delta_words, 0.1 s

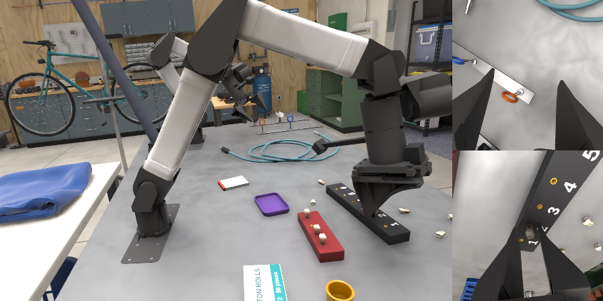R 238 286 450, 16 97 -16, 72 -1 69, 24. L 104 231 1084, 52 82 -24, -83 41 -39, 75. Camera 326, -3 32 95, 100 9 0

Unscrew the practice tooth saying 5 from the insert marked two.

R right 4 up 3 cw 22
